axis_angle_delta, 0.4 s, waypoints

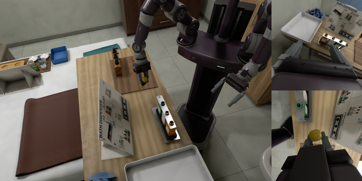R 406 -298 247, 22 23 -95, 86 -51 7, 33. L 370 138 324, 75 -37 -55, -44 -90 0, 94. Base. Camera 1046 122 1062, -52 -39 -76, -54 84 -7

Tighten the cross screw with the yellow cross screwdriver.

right position: 0.7 6.0 6.5; rotation: 0.73 -0.20 0.66 18.2; gripper: 0.1
left position: 0.0 0.0 0.0; rotation: -0.38 -0.92 -0.03 0.1
